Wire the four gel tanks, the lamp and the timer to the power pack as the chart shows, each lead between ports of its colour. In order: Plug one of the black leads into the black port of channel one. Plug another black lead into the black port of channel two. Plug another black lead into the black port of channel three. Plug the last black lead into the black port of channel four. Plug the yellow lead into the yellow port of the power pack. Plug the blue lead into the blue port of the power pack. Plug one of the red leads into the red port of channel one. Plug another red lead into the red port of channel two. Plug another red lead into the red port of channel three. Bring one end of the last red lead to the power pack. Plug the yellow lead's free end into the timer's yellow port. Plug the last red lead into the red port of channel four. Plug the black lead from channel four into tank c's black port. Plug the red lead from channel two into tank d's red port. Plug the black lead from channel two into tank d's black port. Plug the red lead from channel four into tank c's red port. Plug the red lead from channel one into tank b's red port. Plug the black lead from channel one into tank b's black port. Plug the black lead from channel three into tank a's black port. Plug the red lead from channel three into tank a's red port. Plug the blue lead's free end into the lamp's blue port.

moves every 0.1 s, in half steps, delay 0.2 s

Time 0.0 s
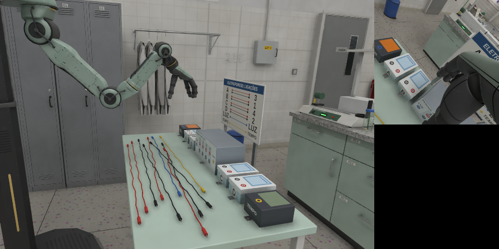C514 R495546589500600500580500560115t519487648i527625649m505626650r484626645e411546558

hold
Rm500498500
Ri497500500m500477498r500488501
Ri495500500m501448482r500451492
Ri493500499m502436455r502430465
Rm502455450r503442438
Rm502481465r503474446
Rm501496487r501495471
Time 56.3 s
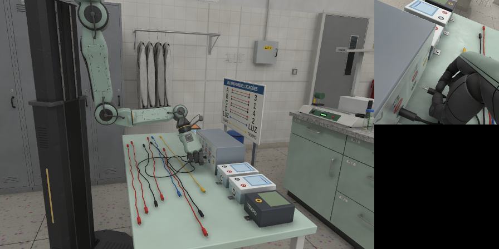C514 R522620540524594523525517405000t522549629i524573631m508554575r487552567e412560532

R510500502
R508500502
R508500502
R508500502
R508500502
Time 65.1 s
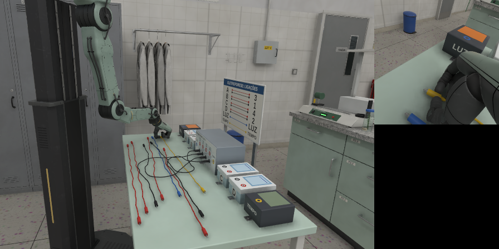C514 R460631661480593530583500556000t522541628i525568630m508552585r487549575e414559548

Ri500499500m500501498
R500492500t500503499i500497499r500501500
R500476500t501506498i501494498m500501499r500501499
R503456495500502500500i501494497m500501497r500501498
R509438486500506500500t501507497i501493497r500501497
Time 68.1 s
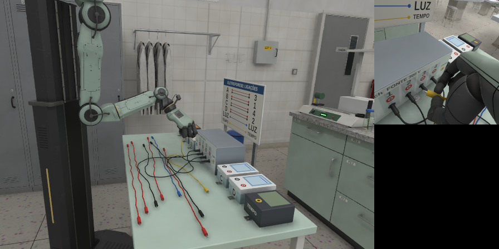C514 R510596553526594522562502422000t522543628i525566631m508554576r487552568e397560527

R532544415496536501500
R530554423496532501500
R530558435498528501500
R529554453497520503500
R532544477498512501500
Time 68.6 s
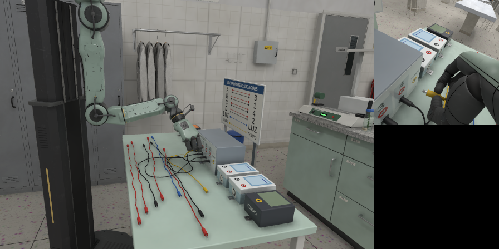C514 R519607530529595511534501406000t522543628i525566631m508554576r487552568e405561531

R528528492498508500500
R513512497
Rt503514493i502487492m500501499
R498500500t503509496i501491495r500501499
Rt503506497i501494496
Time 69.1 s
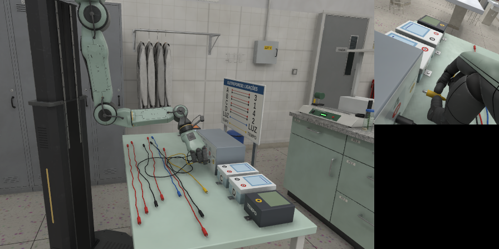C514 R525616525529595508525500403000t522543628i525566631m508554576r487552568e412560532

hold
hold
Rr500499500
hold
R503502503
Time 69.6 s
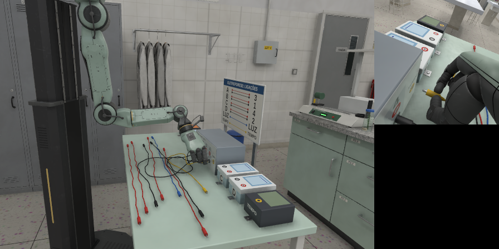C514 R525616525529595508525500403000t524543628i526567631m508555575r487552567e412560532

R513504507498500501500
R519504508497500503500
R519502506
R513502505
R509500504
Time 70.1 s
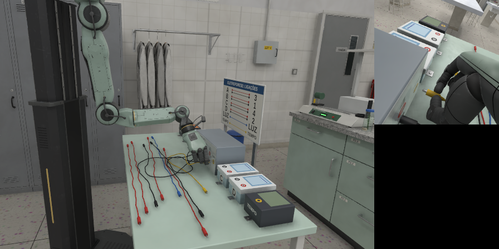C514 R528616526528596507525499403000t524543628i526567631m508555575r487552567e416560533

R508500502
R508500502
R508500502
R510500502t501507497i500492496
Rt501509496i501491495
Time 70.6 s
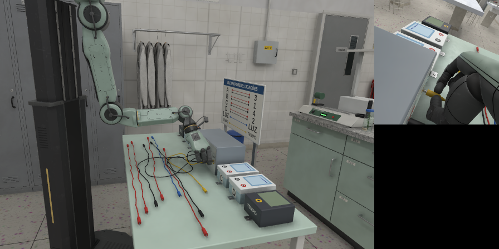C514 R530617527528596507525499403000t524543628i526567631m508555575r487552567e419560533

Rt502511495i502490494
R506500501t502512494i502488493
Rt502514493i502487492
Rt503515492i503485491
R508498502
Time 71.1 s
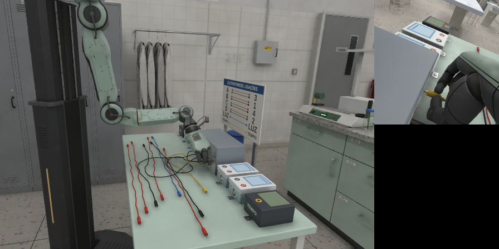C514 R531617527528596507525499403000t523543628i525567631m508555575r487552567e419560534

R511498505
R517498508
R521498509
R521496509
hold
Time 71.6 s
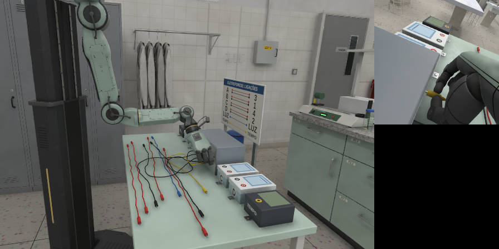C514 R532617527528596506525499403000t522543628i526567631m508555575r487552567e421559534

R515498508
R511498507
R511498507
R513498507
R511498507
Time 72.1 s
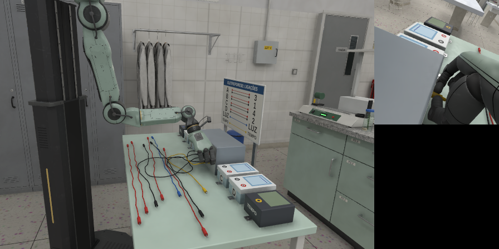C514 R533617528528596507525499403000t522543628i526567631m508554575r487552567e422559534

R505498503
R501498502
hold
hold
Rt503508496i501491495
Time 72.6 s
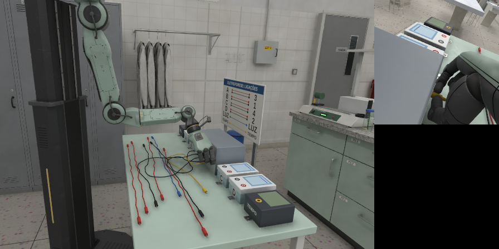C514 R533617528528596507525499403000t522543628i526567631m508555575r487552567e421559534

R501500502t500501500i500499500
Rt500499500i500501500
hold
Rt500498500i500501500
R500500500i500501500
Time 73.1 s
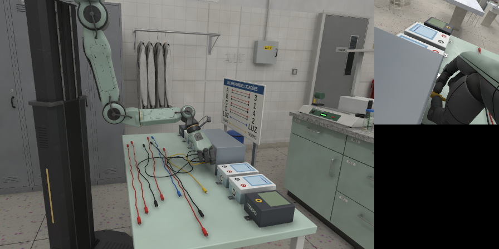C514 R533616528528596507525499403000t522543628i527568631m508554575r487552567e421559534

Rt500495500i500505500
Rt500494500i498509499m500499506r500498505
Rt500496500i497507499m500499507r500498506
Ri498503500m500500507r500499506
Rt500500501i499500500m500500507r500499507
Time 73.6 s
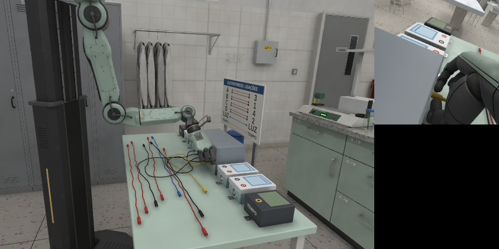C514 R533616528528596507525499403008t522537628i525575631m508554579r487550570e421559534

R500500500m500499506r500499506
R498492500m500499505r500499505
R490472498
R481450494500502500500
R468432486500506498500
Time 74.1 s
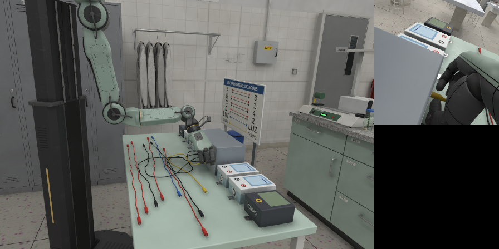C514 R533615528528596507525499403009t522536629i524577631m508553588r487548579e420559534

R461424474501516494500
R459424457502534490500
R461436448502546490500
R463458446502552490500
R467478447502554490500
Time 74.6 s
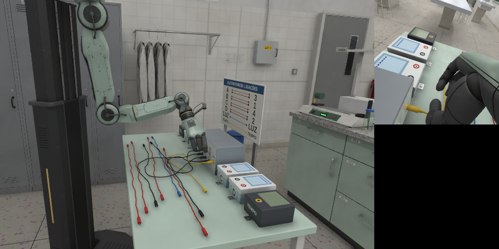C514 R524597522533594504512500401009t522536629i524577631m508553589r487548579e415560532

R467490447500554490500
R469496450500554490500
R468502452502554492500
R468510452502554492500
R468520453501554494500
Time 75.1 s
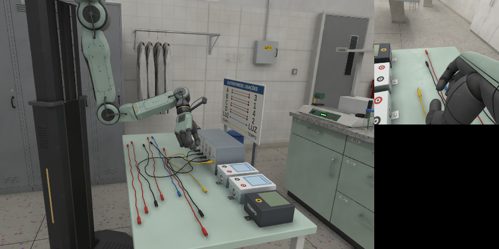C514 R515591507541590487463504407009t522536629i524577631m508553589r487548579e416560532

R465538457501554496500
R464564461502552500500
R464584469503550503500
R462590477504546507500
R465584484506538510500
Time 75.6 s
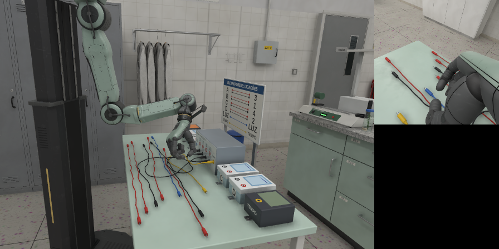C514 R504602492533589468419508442009t522536629i524577631m508553589r487548579e423559531

R472568489504530507500
R479546495503522505500
R490520500503510505500
hold
R500498500
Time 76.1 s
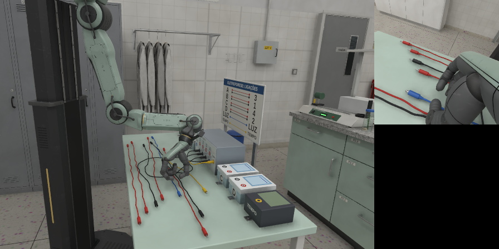C514 R495621489517591463405505468009t522536629i524577631m508553589r487548579e428558529

hold
R504504493
R511512480501502502500
R513518470503504505500
R513522462503504505500
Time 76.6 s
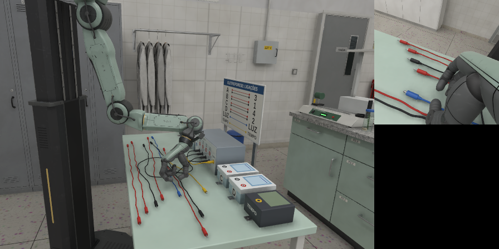C514 R496622488516592464405504469009t522536629i524577631m508553589r487548579e431557528

R513522462503502505500
R509522471501502504500
R505520481
R502518490500500500500
R501514496
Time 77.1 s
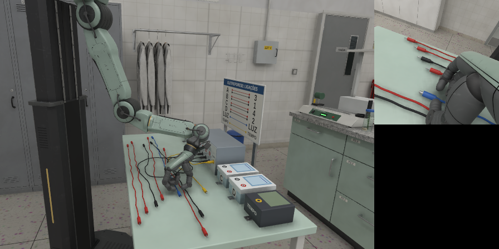C514 R498628479510593465404500472009t522536629i524577631m508553589r487548579e440554525

hold
hold
Rt501499501
Rt500502501i500497500
Rt500503501i500495500
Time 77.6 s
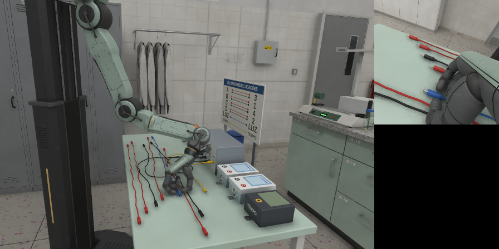C514 R499630478511593466404501472008t522537628i524577631m508553589r487548579e440554525

Rt500503501i500495500
Rt501498500i501495500
Rt500497500i500495500
Ri500495500
Ri500495500
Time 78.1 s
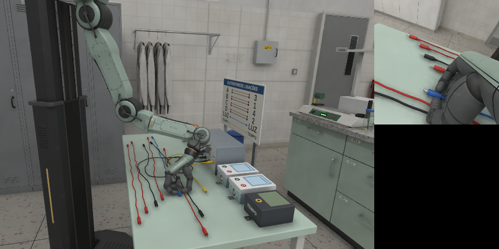C514 R499630478511593466404500472004t522538628i524570631m508553589r487548579e440554525

Ri500495500
Ri500495500
Rt500499501i500499500
Rt501502500i501497498m500500499r500500499
Rt501504500m500500496r500500496
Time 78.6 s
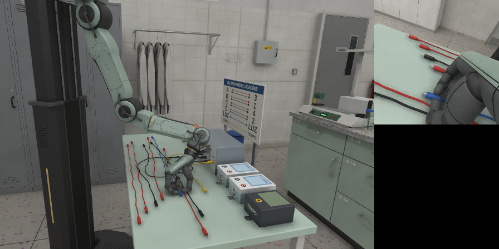C514 R499630478511593466404500472002t522537628i525564631m508553589r487548579e440554525

Ri501496498
Rt500504499m500500496r500500496
Ri500495498m500500496r500500497
Rm500500496r500500497
Rt501504499i501495498m500500496r500501497
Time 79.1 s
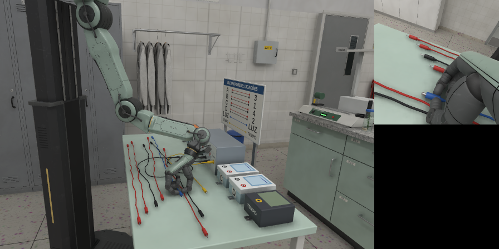C514 R499630478511593466404500472000t522539628i525563631m508553584r487548575e440554525

R500496500t501508498i502492496
R500480500t502513495i503487492r500501498
R501458502500498500500t502518492i503484489m500501498r500501498
R506440510499492498500m500501497r500501498
R512430519495484495500r500501498
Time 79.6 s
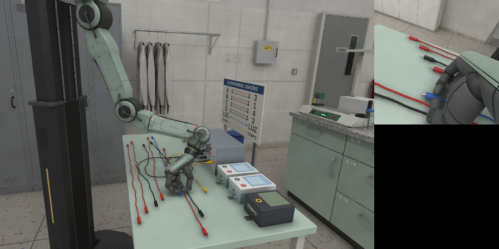C514 R499627478511593466404500471000t522539629i525563631m508553580r487550571e439555525

R519422533492476490500m500500498r500501498
R522420546490468489500
R520424556488464489500
R517436568490462491500
R514452581493458494500
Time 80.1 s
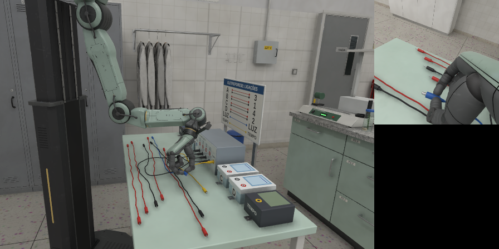C514 R504606487525590464413505451000t522540629i525563631m508554576r487551568e427558530

R510468591497458497500
R507480594498460501500
R502488597497460503500
R500494598499462504500
R498498598501462506500
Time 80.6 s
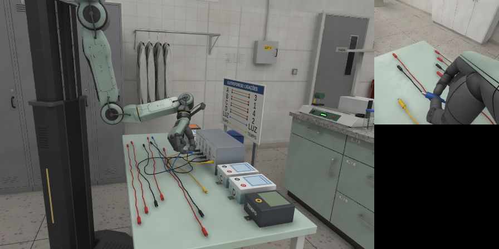C514 R507596511540588472438504422000t522540629i525563631m508554576r487551568e417560534

R498500598501462506500
R495500600501464506500
R493502599502464509500
R493504599502464509500
R493506599502464509500
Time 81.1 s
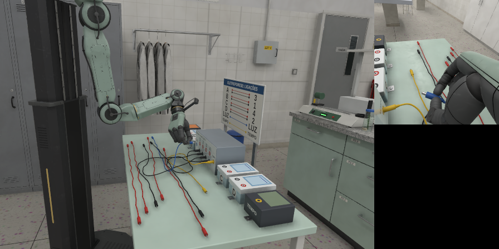C514 R506595538542590486468500405000t522540629i525563631m508554576r487551568e415560536

R494510597502464509500
R492516597502464509500
R490528594502466509500
R492540588502468509500
R495548581502470509500
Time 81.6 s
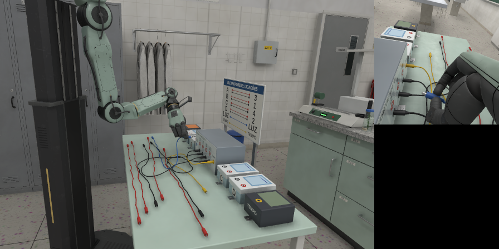C514 R504599566537593499501498400000t522540629i525563631m508554576r487551568e416560540

R498556569503474507500
R504556552503480507500
R516544537503486505500
R520528521
R510512509
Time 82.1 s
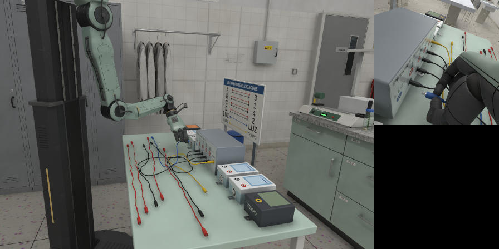C514 R504613584530595506524499403000t522540629i525563631m508554576r487551568e419558546

Rt502516492i503484489r500501499
Rt501511495i502488493m500501499
Rt501508497i502491495
hold
Rt501509496
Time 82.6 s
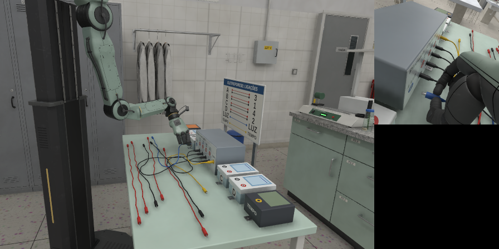C514 R506615586529595508525500403000t522539629i527563632m508554576r487552567e420558547

hold
R511504498500502502500
R521508497499506504500
R525508500
R520504503
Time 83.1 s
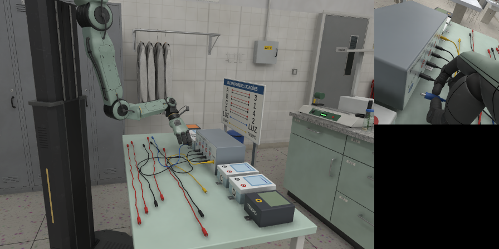C514 R508616586529596507524500403000t522539629i528562632m508555575r487552567e422558548

R512500503
R507498504500500500500
R507498504
R507498504
R507500504
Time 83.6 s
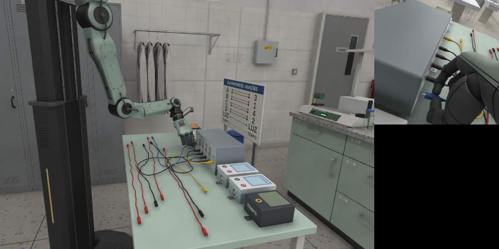C514 R512617587528596507523500403000t522539629i528562632m508555575r487552567e425557551

R507500506t503510496i499491494
R507498506t504511495i500489493
Rt504513494i501488492
Rt504515493i503487491
R504500501t504516492i503485490
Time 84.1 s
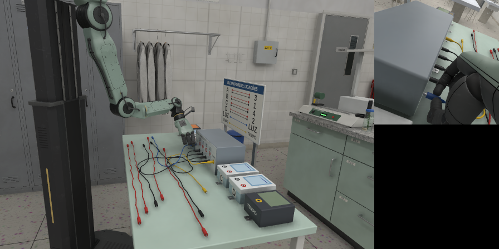C514 R513616588528596507523500403000t522539629i525563632m508555575r487552567e426556552

Rt504518491i504484489
R507500504
R513498507
R517498508
R519498506
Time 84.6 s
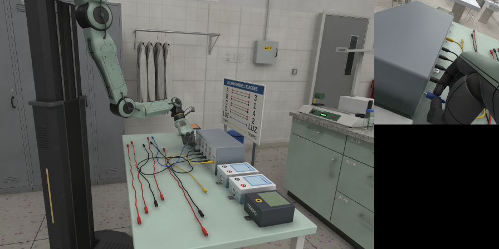C514 R513617588528596507523500403000t522540629i525563632m508555575r487552567e427556552

R519498506
hold
R511500505
R513500507
hold
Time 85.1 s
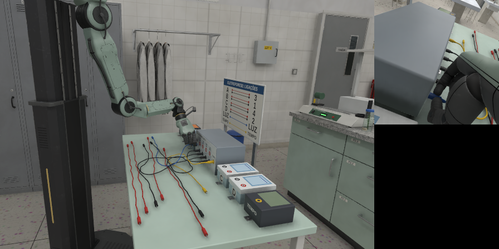C514 R515616588528596507523500403000t521540628i525563632m508555575r487552567e428555553

hold
R509500504500500500500
R504500501
hold
hold
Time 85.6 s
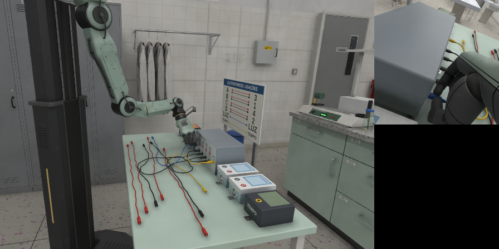C514 R515616588528596507523500403000t521540628i525563632m508555575r487552567e427556553

R501500504t503510496i502489494
R499500506t500502499i500498499
R499500506t500499500i500501500
R499498504
R493482503t500498500
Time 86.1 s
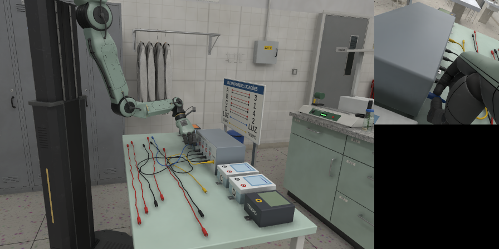C514 R515616588528596507523500403000t521540628i525564632m508555575r487552567e427556553

R486460497t500498500i500500499
R477440482498504500500t500495500i500503499
R472430463499508498500t500493501i499510499m500499506r500498505
R481434432499516498500t501494500i499511499m500497509r500496508
R494444404497524495500t501498500i499507499m500498509r500497509
